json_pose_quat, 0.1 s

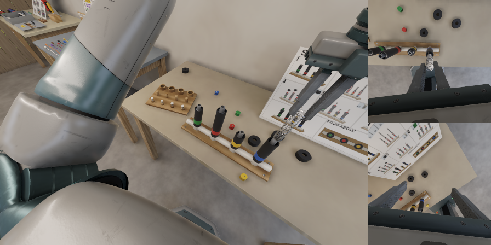R 603 -348 418, 0 0 -100, -83 -55 0, 128. L 479 -113 320, -1 0 -100, 0 -100 0, 24. Base. Camera 123 34 570, 56 31 -77, 48 -88 0
{"right": {"position": [0.603, -0.348, 0.418], "rotation": [0.001, -0.881, 0.472, -0.001], "gripper": 0.128}, "left": {"position": [0.479, -0.113, 0.320], "rotation": [0.001, -1.000, 0.001, 0.003], "gripper": 0.024}, "base": [0.000, 0.000, 0.000]}

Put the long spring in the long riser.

{"right": {"position": [0.603, -0.349, 0.418]}, "left": {"position": [0.481, -0.113, 0.315], "rotation": [0.001, -1.000, 0.001, 0.001], "gripper": 0.001}}
